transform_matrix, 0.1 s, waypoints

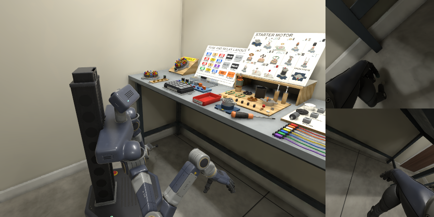R 462 -372 569, 0 0 -100, 100 0 0, 96, tips 15 -12 123, 21 106 124, 4 106 125, -13 107 122, -28 104 102. L 203 608 19, 0 0 -100, 36 -93 0, 9, tips 18 -30 106, 18 -65 108, 6 -43 74, -10 -40 66, -21 -39 60. Base. Camera 94 -944 1267, 17 90 -40, 98 -19 -1
right matrix: 0.000 1.000 -0.002 0.462 1.000 0.000 0.001 -0.372 0.001 -0.002 -1.000 0.569; gripper: 0.096; thumb: 0.015 -0.012 0.123; index: 0.021 0.106 0.124; middle: 0.004 0.106 0.125; ring: -0.013 0.107 0.122; little: -0.028 0.104 0.102
left matrix: 0.935 0.355 -0.002 0.203 0.355 -0.935 0.002 0.608 -0.001 -0.003 -1.000 0.019; gripper: 0.009; thumb: 0.018 -0.030 0.106; index: 0.018 -0.065 0.108; middle: 0.006 -0.043 0.074; ring: -0.010 -0.040 0.066; little: -0.021 -0.039 0.060
base: 0.000 0.000 0.000

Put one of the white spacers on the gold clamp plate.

right matrix: 0.000 1.000 -0.001 0.462 1.000 0.000 0.000 -0.372 0.000 -0.001 -1.000 0.570
left matrix: 0.949 0.314 0.004 0.201 0.314 -0.949 -0.003 0.605 0.003 0.004 -1.000 0.015; gripper: 0.010; thumb: 0.018 -0.029 0.107; index: 0.018 -0.064 0.108; ring: -0.010 -0.040 0.065; little: -0.021 -0.039 0.059
